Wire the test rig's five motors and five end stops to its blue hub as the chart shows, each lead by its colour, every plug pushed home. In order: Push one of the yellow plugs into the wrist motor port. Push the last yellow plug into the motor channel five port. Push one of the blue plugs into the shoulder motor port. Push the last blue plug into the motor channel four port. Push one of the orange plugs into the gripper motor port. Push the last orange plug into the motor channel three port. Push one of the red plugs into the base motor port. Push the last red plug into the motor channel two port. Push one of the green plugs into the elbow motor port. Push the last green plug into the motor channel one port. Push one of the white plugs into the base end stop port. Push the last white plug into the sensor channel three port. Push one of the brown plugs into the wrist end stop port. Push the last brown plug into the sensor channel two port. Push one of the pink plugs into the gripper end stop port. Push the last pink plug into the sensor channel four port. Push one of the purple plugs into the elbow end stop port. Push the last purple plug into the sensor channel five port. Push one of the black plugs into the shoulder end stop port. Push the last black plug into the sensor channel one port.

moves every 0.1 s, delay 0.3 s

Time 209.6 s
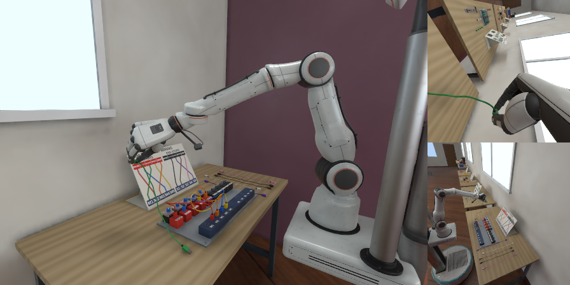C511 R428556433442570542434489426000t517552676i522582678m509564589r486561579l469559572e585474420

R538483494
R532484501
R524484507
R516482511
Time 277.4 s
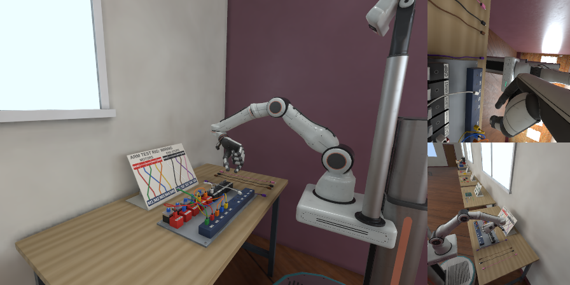C511 R526591517481561423598514487008t521545677i522588678m509562606r486557594l470555584e583506510

R511508488513475495500
R508505493509484497500
hold
hold
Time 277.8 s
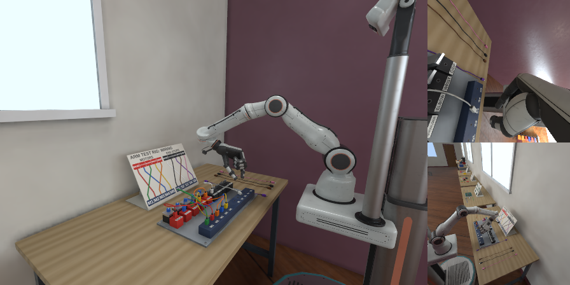C511 R535598511529578444591496542008t521545677i522588678m509562606r486557594l470555584e575504494

R501499500500500500500
hold
R500508501498500498500
R498527505493501495500
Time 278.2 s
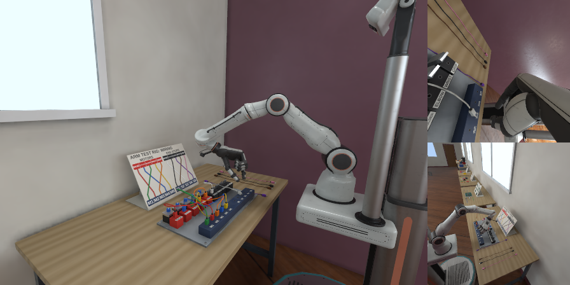C511 R537600510539580455584490554008t521545677i522588678m509562606r486557594l470555584e575503488

R497541507490502492500
R498543507489502492500
R500535504491501495500
R501523501496501498500
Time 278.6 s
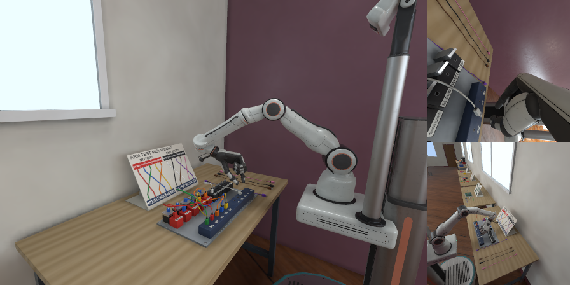C511 R537607510543575450583489554008t521545677i522588678m509562606r486557594l470555584e571508491

R501513500
R500505500
Rt504499501
Rt507498501
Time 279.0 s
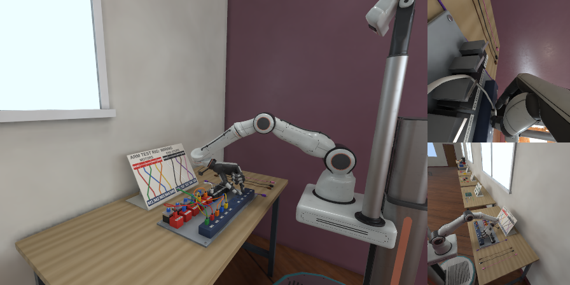C511 R536620511547566441583489554007t518546676i522588678m509562606r486557594l470555584e563524496

Rt508498501
R502502499t506504501i501494500
hold
R502503499t505504501i501494500
Rt505506500i501492499
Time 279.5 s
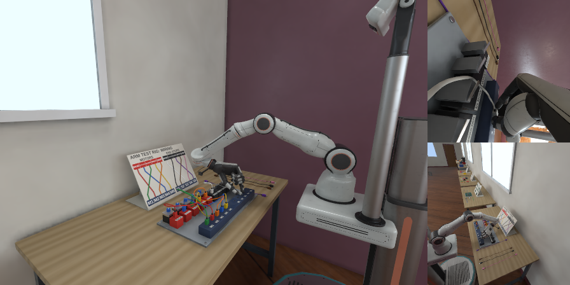C511 R536620512546566441584490554007t516547676i522588678m509562606r486557594l470555584e563525497

Rt505507500i501492499
R502503498500500500500t505507500i501491499
Rt505504499i501494498
Rt505510497i502487496m500500497r500500497l500500498
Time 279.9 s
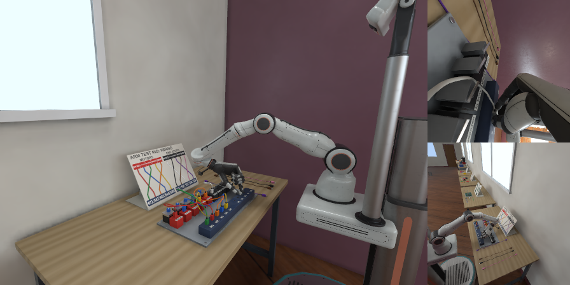C511 R536620512546566441584489554002t516549677i522584679m509562606r486557594l470555584e563525497

Rt506517494i503481493m500499495r500500496l500500496
Rt506518494i504479492r500500496l501501496
Rt506518494i504478492m500500495r500500496l501501496
Rm500500495r500500496l501501496
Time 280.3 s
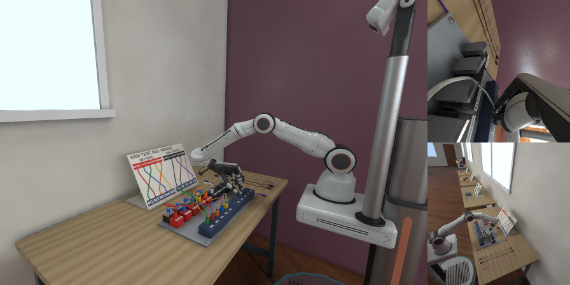C511 R536620512547566441583489554000t517552677i522582680m509562605r486557594l470555584e563525497

Rt505517495r500501496
Rm500500496r500501496l500501497
Rm500500496r499501496l500501497
hold
